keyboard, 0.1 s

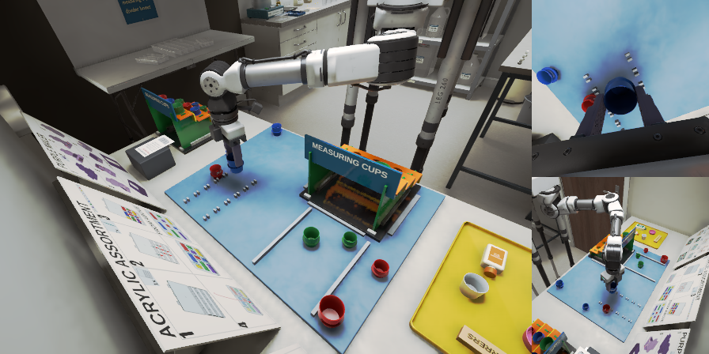R -130 437 595, 0 100 0, 53 0 -85, 44. Base. Camera 554, -6 66 75, 100 9 0

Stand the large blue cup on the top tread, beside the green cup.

> d10 r16 s13 e6 x5
